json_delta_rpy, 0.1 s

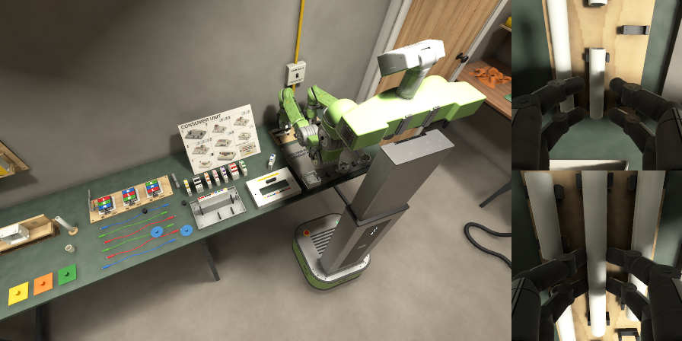R 602 -13 876, 0 0 -100, -100 -7 0, 15, tips 18 -15 146, 18 15 146, -18 15 146, -18 -15 146. L 590 175 917, 0 1 -100, -100 -6 0, 24, tips 19 20 147, 18 -20 147, -18 -20 146, -18 20 146. Base. Camera -531 752 2161, 56 -20 -80, -34 -94 -1

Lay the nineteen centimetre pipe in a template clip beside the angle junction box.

{"right": {"position": {"x": 0.0, "y": 0.0, "z": 1.4}, "grip": 0.00}, "left": {"grip": 0.20}}
